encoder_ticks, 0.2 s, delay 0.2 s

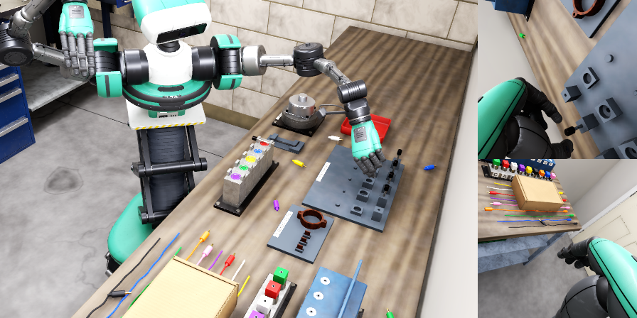R joints 153 58 -80 99 -80 109 -138, 429 -253 1239, 0 0 -100, 100 0 0, 96, tips 15 -12 123, 21 106 124, 4 106 125, -13 107 122, -28 104 102. L joints 130 52 -110 63 86 -63 -33, 694 466 1000, 11 59 -80, -84 48 24, 13, tips 15 -27 124, 15 -67 125, 6 -43 75, -10 -40 66, -21 -39 60. Torso joints 152. Base. Camera 1592 -226 1744, -78 26 -57, 27 96 7
3789,2711,1142,3169,1132,3289,482,96,15,-12,123,21,106,124,4,106,125,-13,107,122,-28,104,102,3531,2638,794,2763,3022,1328,1674,13,15,-27,124,15,-67,125,6,-43,75,-10,-40,66,-21,-39,60,152,0,0,2048

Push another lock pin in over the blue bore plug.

3786,2713,1141,3172,1132,3287,483,96,15,-12,123,21,106,124,4,106,125,-13,107,122,-28,104,102,3455,2595,823,2574,3120,1420,1698,13,15,-27,124,14,-67,125,6,-43,75,-10,-40,65,-21,-39,60,154,0,0,2048
